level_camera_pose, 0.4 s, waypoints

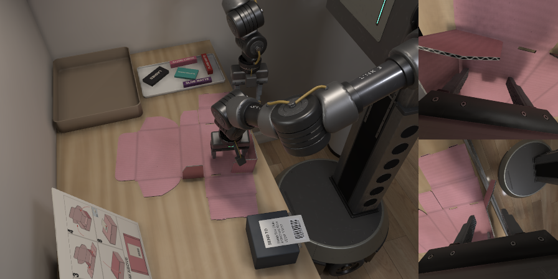R 100 860 916, -1 100 -8, 100 1 8, 57. L 34 953 760, -2 97 26, -100 0 -8, 84. Camera 1770, -2 76 65, 100 3 0
R525715479499600492600501508057 L508738440498597526400500492084

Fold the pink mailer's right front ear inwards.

R542720485500600499600500508060 L509740440498596526400500492085
